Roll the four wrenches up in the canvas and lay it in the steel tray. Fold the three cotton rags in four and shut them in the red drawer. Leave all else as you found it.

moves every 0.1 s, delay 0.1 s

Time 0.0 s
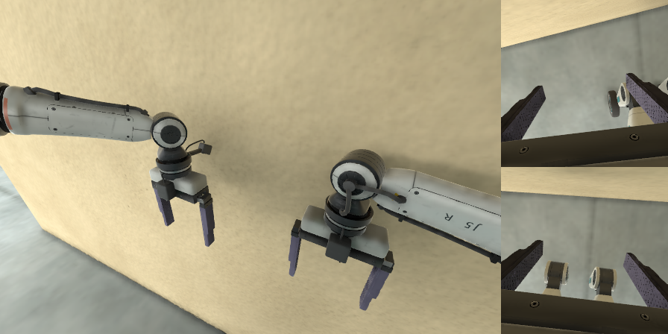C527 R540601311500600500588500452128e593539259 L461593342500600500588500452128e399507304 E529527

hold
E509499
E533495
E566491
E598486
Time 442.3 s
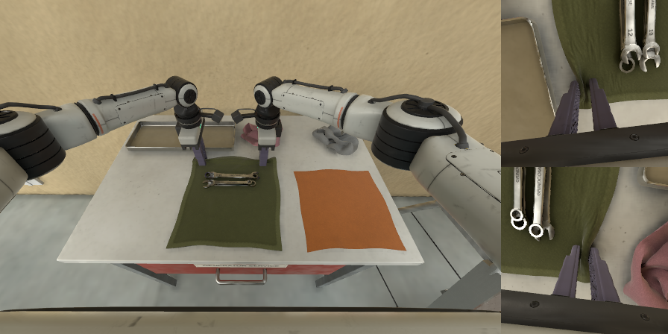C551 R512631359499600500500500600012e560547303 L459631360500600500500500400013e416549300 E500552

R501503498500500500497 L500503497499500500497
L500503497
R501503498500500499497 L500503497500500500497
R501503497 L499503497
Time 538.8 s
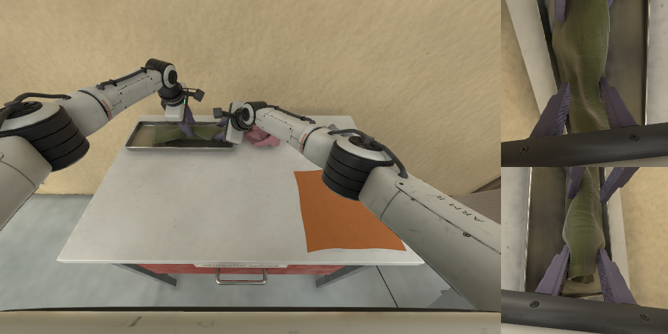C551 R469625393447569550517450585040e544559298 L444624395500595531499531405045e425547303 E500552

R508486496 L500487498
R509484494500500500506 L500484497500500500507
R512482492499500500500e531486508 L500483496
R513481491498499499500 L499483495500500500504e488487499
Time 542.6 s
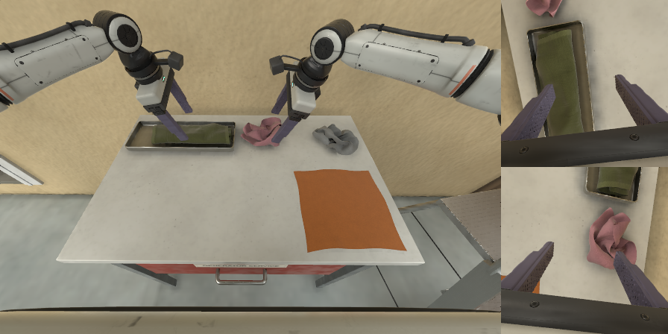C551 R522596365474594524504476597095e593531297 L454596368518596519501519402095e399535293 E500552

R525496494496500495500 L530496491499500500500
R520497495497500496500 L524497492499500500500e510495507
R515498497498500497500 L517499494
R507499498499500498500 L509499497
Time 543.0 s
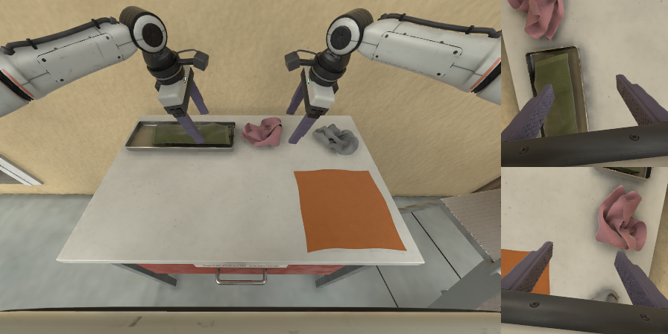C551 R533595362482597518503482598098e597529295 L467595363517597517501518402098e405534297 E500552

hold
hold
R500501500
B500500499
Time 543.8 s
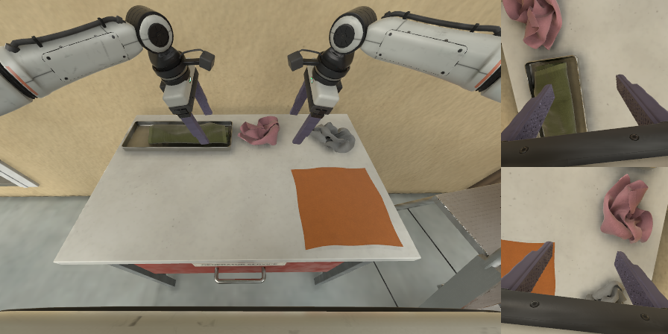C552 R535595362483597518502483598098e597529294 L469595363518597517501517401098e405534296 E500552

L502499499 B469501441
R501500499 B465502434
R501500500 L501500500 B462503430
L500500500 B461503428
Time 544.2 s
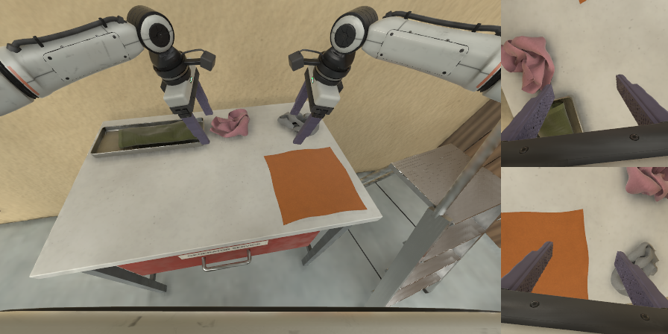C552 R535595362483597518502482598098e597529294 L469594363518597517500517401098e405534297 E500552

B463502430
B466502435
B470502443
B476501454
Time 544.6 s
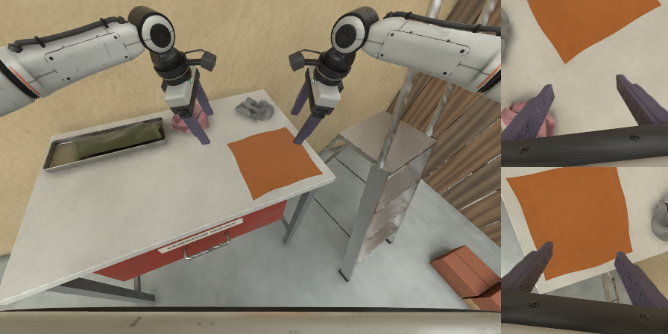C551 R535595362482597518502482598098e599529291 L469594363517597517500517402098e407534298 E500552

L498500500 B483501467
R499501501 B490500481
R498501501 B495500495
L498500501 B494500511
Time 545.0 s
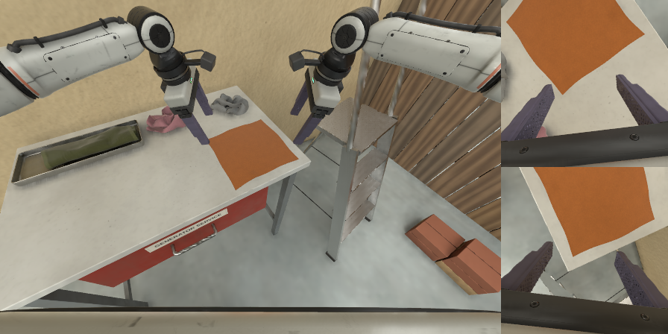C551 R535594362482597518502482598098e597529295 L469594363517597517501518402098e405534297 E500552

L499500500 B488500526
R498499499 L498499499 B479499540
L499499498 B472499551
R499499499 B466498561
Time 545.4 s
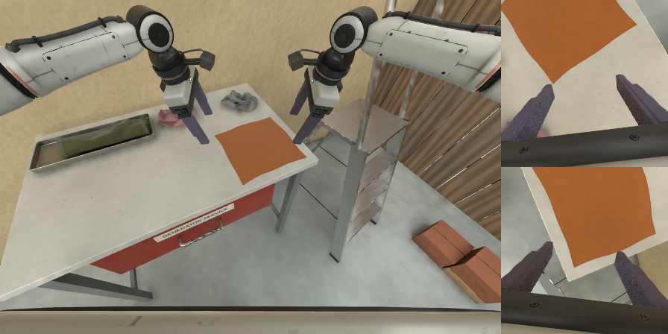C552 R534595362483597518502483598098e597529294 L468594363517597517500517402098e405534296 E500552

R499499500 L499500499 B463498567
L499500499500499500500 B461497571
B461497572
R500500500 B463498569
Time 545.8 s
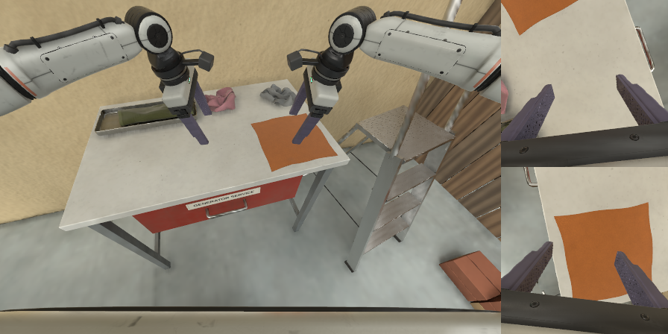C551 R534594362483597518502483598098e595529296 L468595363518597517501517402098e402534292 E500552

B466498563
L500500501 B471498554
L501500501 B477499543
B485500529
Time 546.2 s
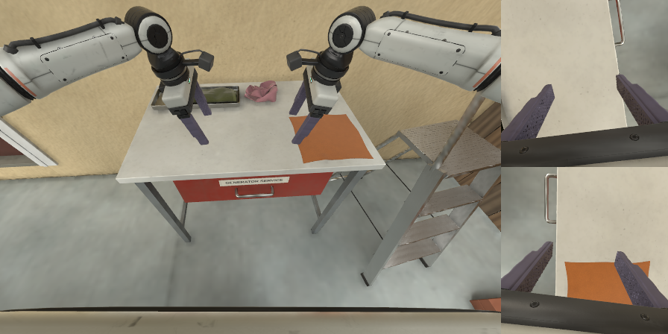C551 R534594362483597518502482598098e596529296 L468594363518597518501518402098e403534295 E500552

R501501501 L501501501 B493500515
R503501501 L502501501 B500500507
B505500510
B509500521
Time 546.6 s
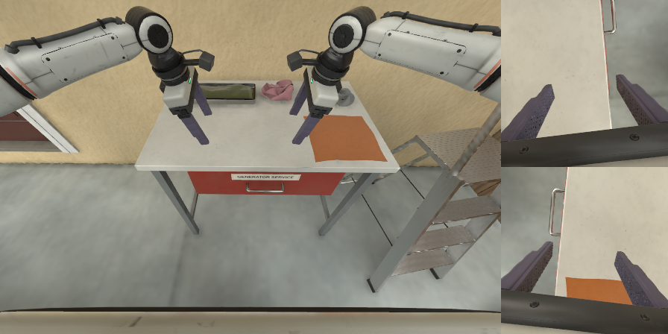C551 R535594362483597518502482598098e597529295 L469594363518597518501518402098e405534297 E500552

R497500500 B513500534
L498500500 B517501545
B521501554
B524501561
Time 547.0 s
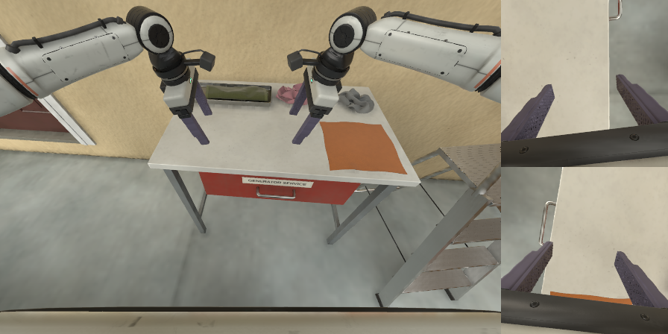C551 R534594362483597518502482598098e595529299 L468594363517597518501518402098e403534296 E500552

B526502567
R499500500 L499500500 B528502572
B529502576
B530502578
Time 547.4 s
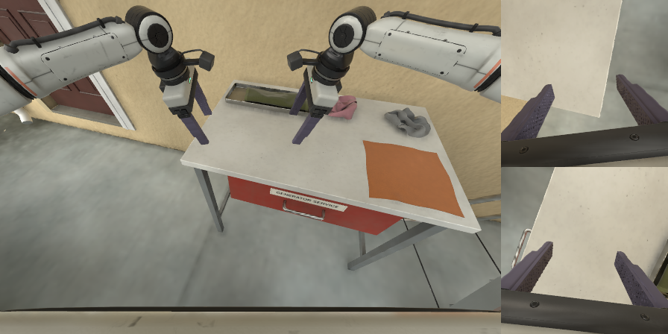C551 R534594362483597518502482598098e594529300 L468594363517597517501518402098e402534295 E500552

B530502577
B530502575
B529502572
B526502567
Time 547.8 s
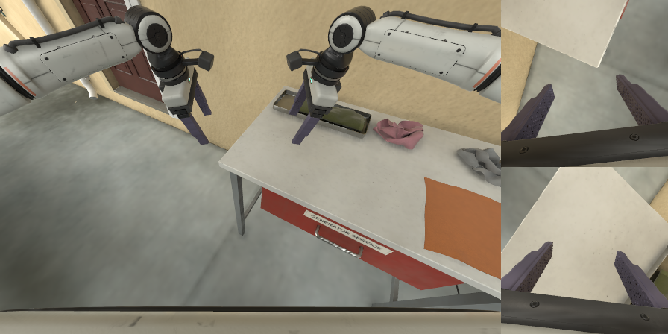C551 R534594362483597518502483598098e597529295 L468594363518597517501517402098e404534297 E500552

R500500500 B523502560
R500499500500500500500 B520501553
R501500500 L501500500 B517501544
B513500533
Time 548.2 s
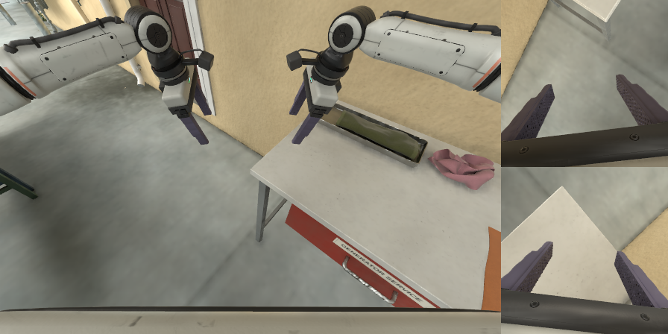C552 R534594362483597517502483599098e595529297 L468594363518597517501517402098e403534296 E500552

R501500499 B509500522
B505500511
R502499499 L502499500500501500500 B502500500
B504500489
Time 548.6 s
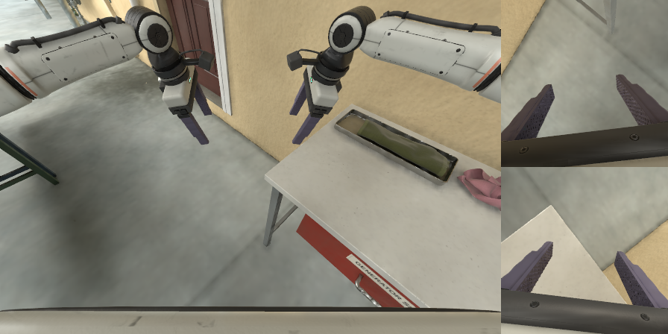C551 R534595362483597517502483598098e597529295 L468594363518597517501517402098e405534297 E500552

B509500477
B514500466
L501501501 B518499456
R501501500 B521499447
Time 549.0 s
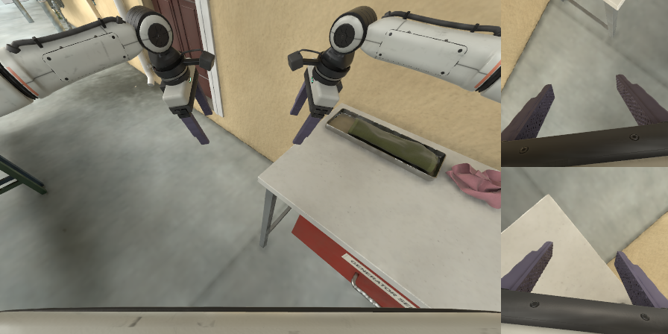C551 R535594362483597518502483598098e599529294 L469594363518597517501517402098e407534300 E500552

L502500500 B524498438
R501501500 B526498432
R501500500 B528498428
R501500500 B530498424
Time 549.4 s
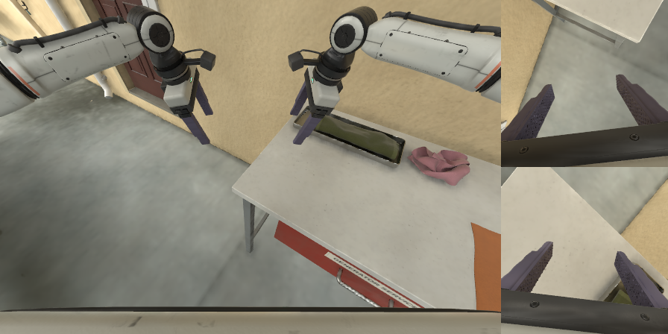C551 R535595362483597518502483598098e597529295 L469594363518597517501517401098e405534297 E500552

B531498422
R501500500500501500500 B530498422
B529498425
B528498428
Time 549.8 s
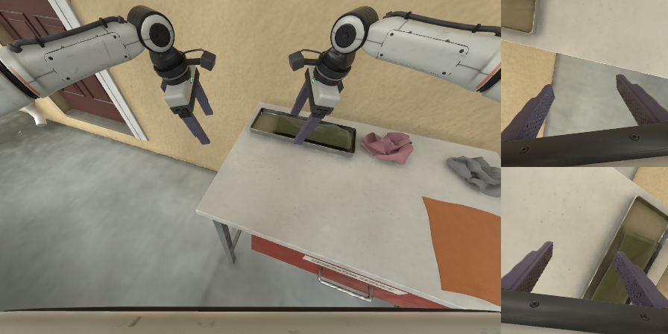C552 R535595362483597518503483598098e600529293 L469595363518597517500517401098e408534301 E500552

B526498433
B523499440
R499500500 B520499448
B517499457
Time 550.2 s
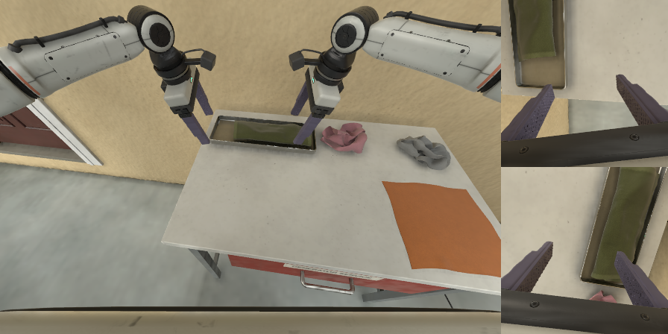C552 R535595362483597518503483598098e599529294 L469594363518597517500517401098e407534300 E500552

L499500500 B513500468
B508500479
L498500499500500500500 B504500490
R498499500500499500500
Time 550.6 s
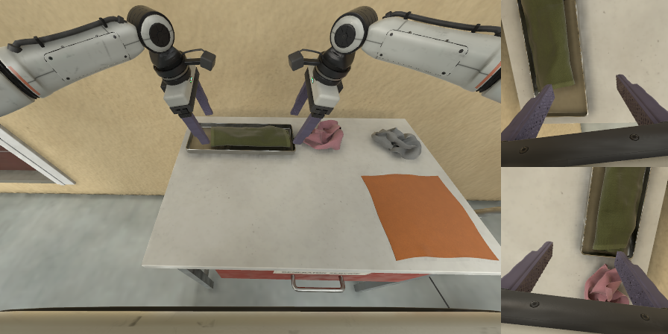C552 R535595362483597518503483598098e597529294 L469595363518597517500517401098e405534297 E500552

hold
hold
L500499500
hold
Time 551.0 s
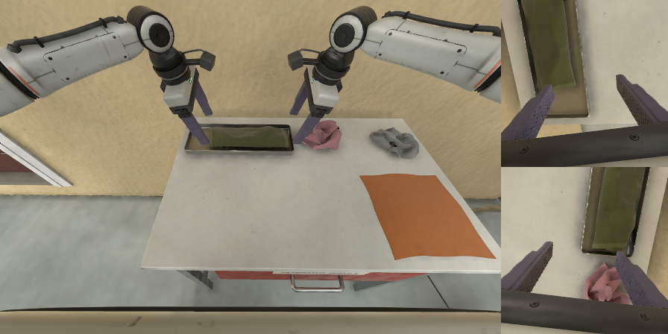C551 R535594362483597517502483598098e597529295 L469595363518597517500517401098e405534297 E500552

hold
hold
B503500500
B509500500
B511500499
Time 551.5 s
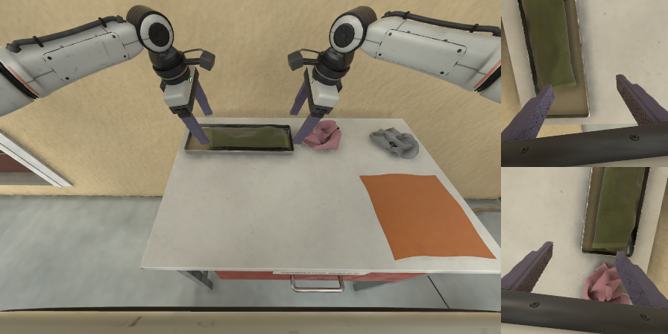C551 R534594362483597518502483598098e597529296 L469594363518597517500517401098e405534298 E500552

hold
hold
hold
hold
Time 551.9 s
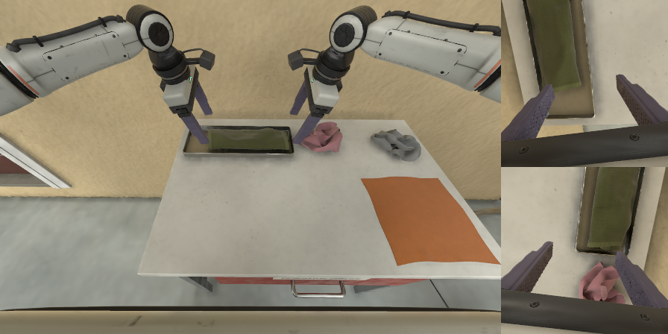C551 R535594362483597517502483598098e597529295 L469594363518597517500517401098e405534297 E500552

hold
hold
hold
R498502505 L500502505
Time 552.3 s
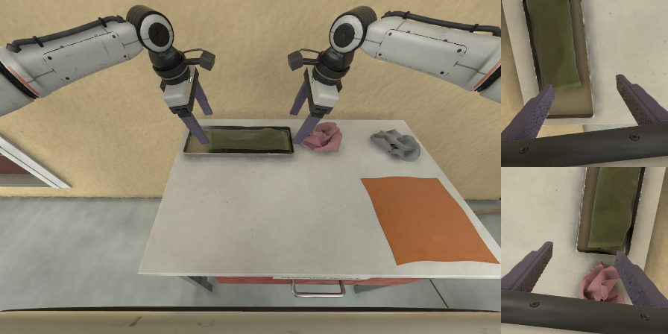C551 R534594362483597517502483598098e597529295 L469594363518597517500517401098e405534297 E500552

R496504510 L500504510
R494507515 L501507515
R493509518 L500510519
R492512520 L501513520
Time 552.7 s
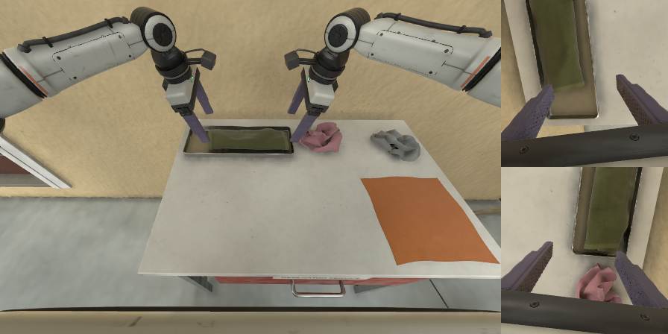C551 R533596366483597517502483599098e593531297 L469596367518597517500517401098e408535298 E500552

R492515520 L500514520
R494516518 L500515518
R495516517 L500516516
R497517515 L500517514
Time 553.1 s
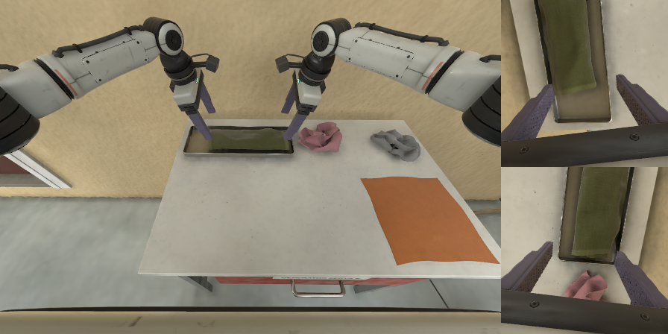C551 R530603375482597517502483599098e581536301 L469603376518597516500516401098e418539302 E500552

R498518512 L500518513
R500520510 L500520511
R500521510 L500521510
R500521508 L500521508
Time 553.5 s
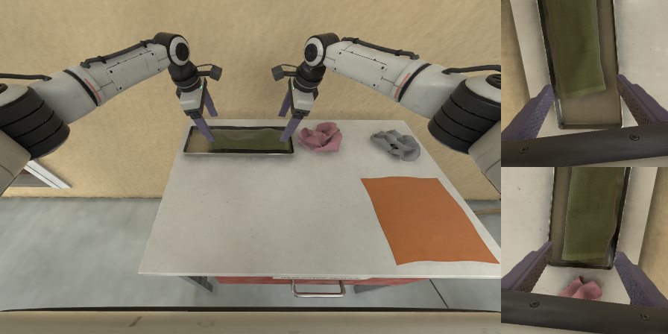C551 R529610380482597517502483599098e576539302 L469610381518597516500517401098e423542303 E500552

R500520506 L500521506
R500517504 L500517504
R500513502 L500513502
R500507501 L500507502
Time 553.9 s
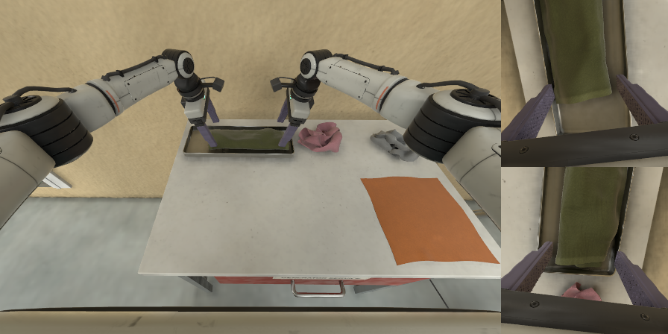C551 R529619383482597517502483598098e570545303 L469620383518597517500517401098e428547303 E500552

hold
hold
hold
R500502500 L500502500
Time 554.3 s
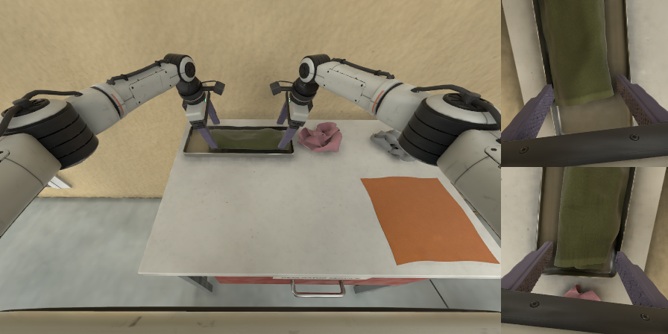C551 R529621383482597518502483598098e570545303 L469621384518597517500517401098e429547303 E500552

R500504500 L500504500
R500506500 L500506500
R500508500 L500507500
R500509500 L500509500
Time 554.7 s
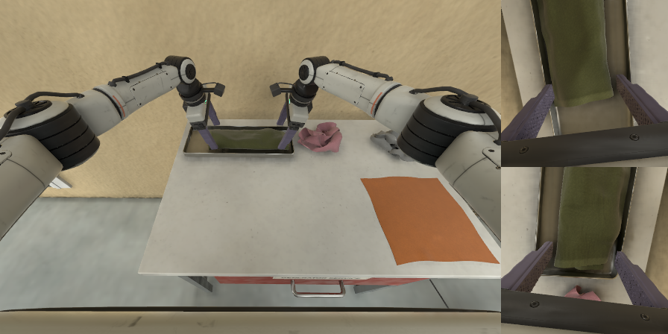C551 R529622383482597518502483598098e569546303 L469623384518597517500517401098e430548303 E500552

R500509500 L500509500
R500509500 L500509500
R500508500 L500508500
R500507500 L500507500
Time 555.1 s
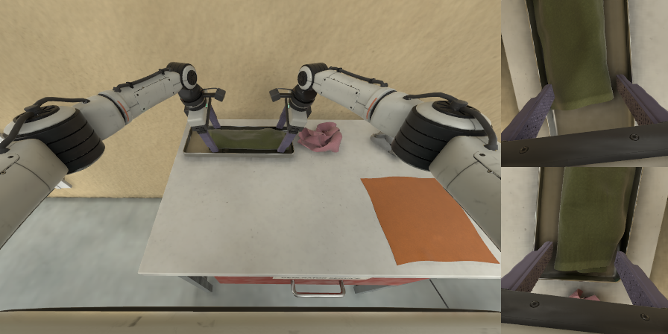C551 R529627383482597517502483598098e568548302 L469627384518597517500517401098e431550303 E500552

R500505500 L500505500
hold
R500502500500500499503
R500502500500500499503
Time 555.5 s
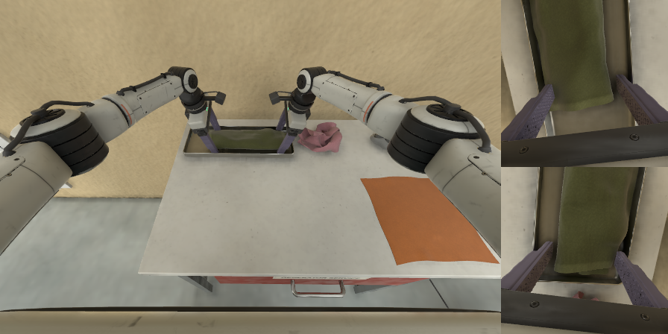C551 R529628383482597517502483598098e567549303 L469628384518597517500517401098e431551303 E500552

R500502500500500500503
R500502500500500500503
hold
hold
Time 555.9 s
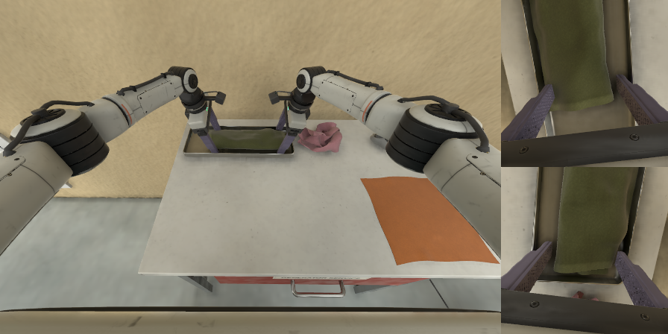C551 R529628383483597517502483598100e566549303 L469628384518597517500517401098e431551303 E500552

hold
R500502500500500500495 L500501501501500500497
R500503500500500500486 L500501501501500500488
R500502502 L500502501
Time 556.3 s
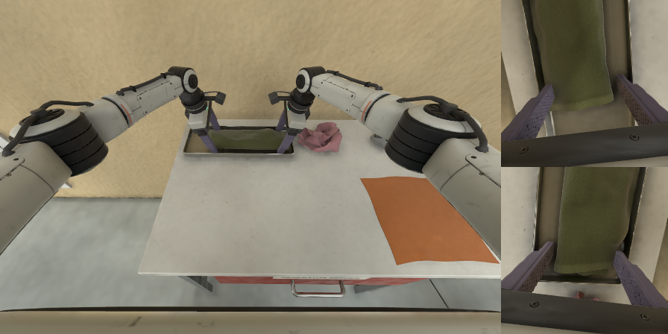C551 R529628383483597517502483599086e566549303 L469628384517597517500517402086e431551303 E500552

R500502502501500500490 L501501502501500500489
R500502503 L501501502
R500502502501500500490 L500501502501500500490
R500502502 L500502502
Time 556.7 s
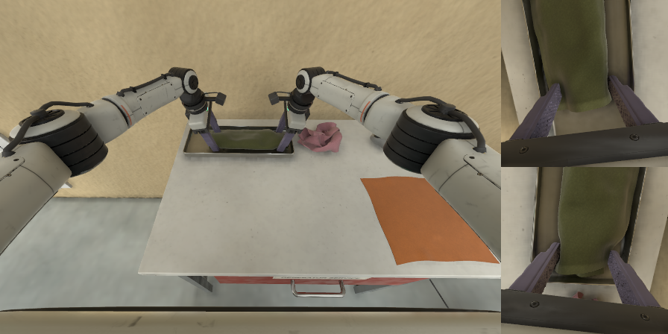C551 R529628384483597518502482598067e566549303 L469629384517597518500519402065e431551303 E500552

R500502502501500500490 L500501502500500500490
R500502502501501500490
R500502502501500500490 L500501502501500500490
R500502502501500501490
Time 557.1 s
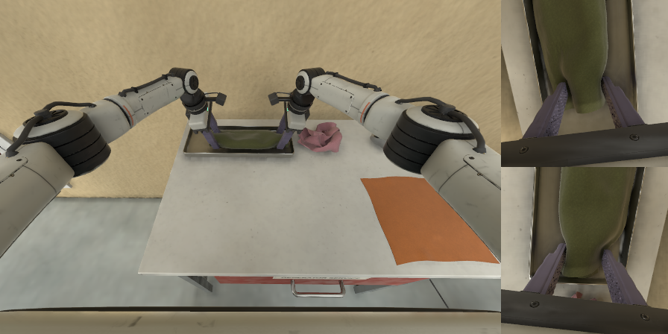C551 R529628384483597519502481598057e566549303 L469629385517597519500519402045e432551303 E500552

R500503503501500501490 L499502501501499500490
R500503503502500500500 L500502502500500500490
R500503502501500500490 L500502502500500500490
R500503502501500500490
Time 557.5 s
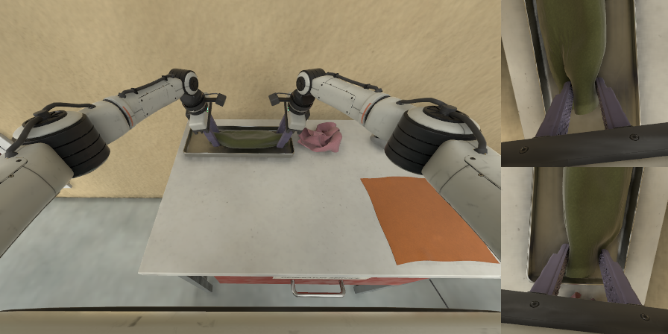C551 R529629385483596520502480598048e566550303 L469629386517596520501520402027e432551303 E500552

R500503503501500500490 L499502501500500500492
R500503502501500500490 L499502501500500500500
R500503502501500500490
R500503502500500500490 L500503501
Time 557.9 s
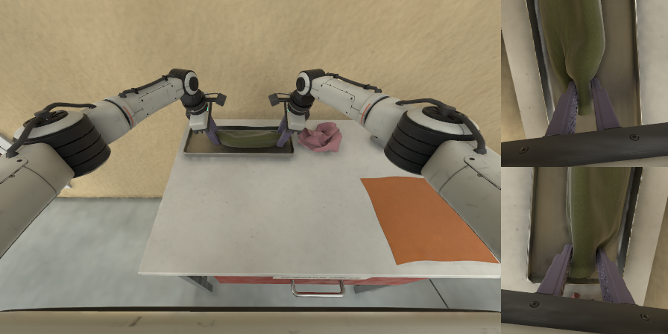C551 R529629385483596521502480598039e566550303 L469629386518596521501521402021e432551303 E500552

L500503501500500500500
R501503500500501500490 L499502500
R501502500500501500490 L499502500500500500496
L499503500500500500508
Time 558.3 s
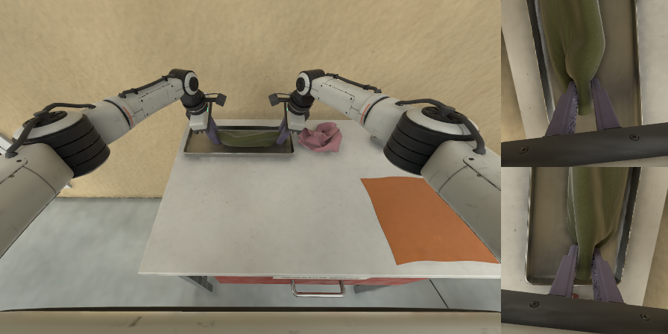C551 R529629386482596521503479598021e566550302 L469629386518596521501521402021e431551303 E500552

hold
hold
R501503500500500499496
R501502500500500499490 L499502500499500501490
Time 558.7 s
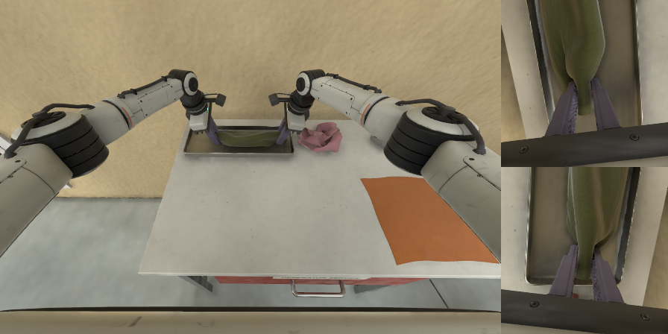C551 R529629386482596521503479598021e566550302 L469629386518596521501521402021e431552303 E500552

hold
hold
R501503499499500500491
R501503499499500500491 L499503500500500500491
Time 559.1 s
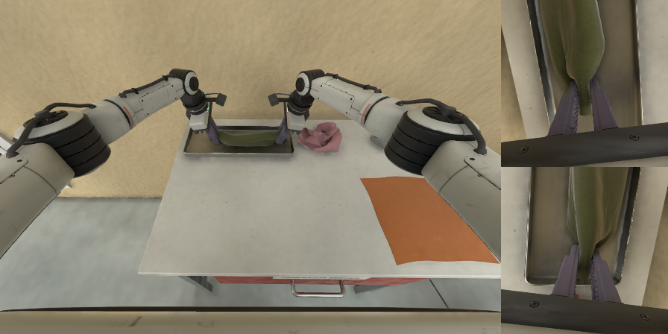C551 R529629386482596521503479598016e566550302 L469629386518596521500521402017e432551303 E500552

R502503499499500499492 L499503500500500500491
R502503499499500499492e499496500 L499503499499499500492
R501503500500500499492 L499503499499499500492
L499503500499500501492
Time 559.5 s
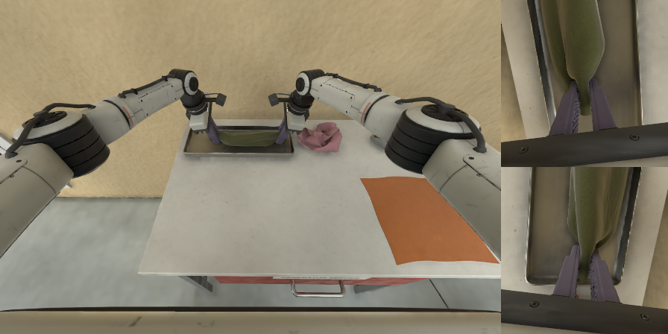C551 R529629386483596521503479598016e566549303 L469629386518596521501521402016e431551303 E500552

R502503499499500500500
hold
L499503499500500500500
hold
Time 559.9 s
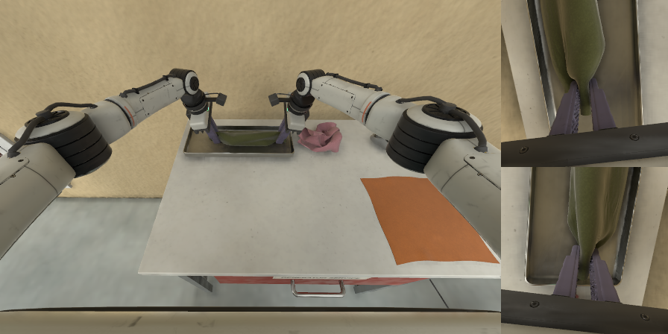C551 R529629386482596521502479598016e566549303 L469629386518596521501521402015e431551303 E500552

hold
hold
R502501499 L499502499
R502500499 L499500499e500495502
R501499499 L499498499
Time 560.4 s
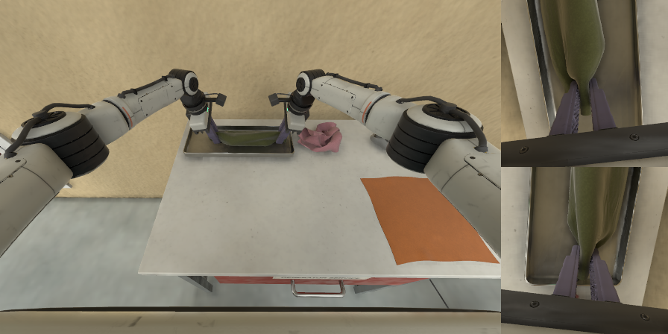C551 R529629386482596521502479598016e567549303 L469629386518596521501521402015e431551303 E500552

R501496499 L499496499
R501494499 L499495499
R501494499 L499494499
R501493499 L499493499
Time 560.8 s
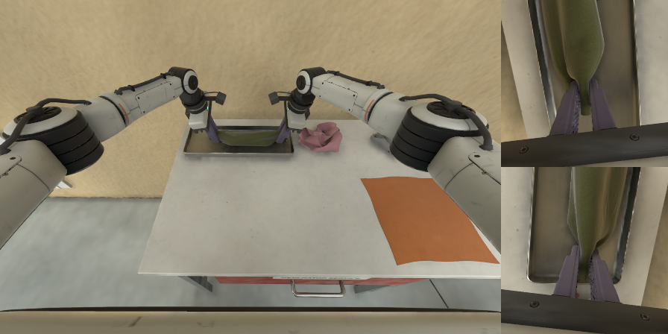C551 R529627385483596521502479598015e568547302 L469627385518596521501521402015e429549303 E500552

R501493499 L499493499
R501493499 L500493498
R501493499 L500494499
R501494499 L499495499
